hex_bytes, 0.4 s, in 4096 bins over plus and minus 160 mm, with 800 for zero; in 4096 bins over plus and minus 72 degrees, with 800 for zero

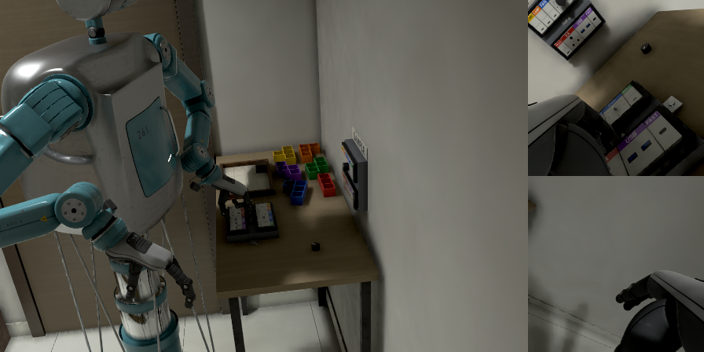R -243 605 795, 0 100 0, 98 0 -21, 96, tips 15 -12 123, 21 106 124, 4 106 125. L -147 796 1407, 0 100 0, -100 0 -8, 28, tips 13 -17 124, 15 -77 125, 6 -44 74. Base. Camera 841, -4 43 90, 100 8 0

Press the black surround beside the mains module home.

8008008008008008000008008008008008008008008008008057EE71F800800800B567F48318077FD7C680D8007FF7FD800800800
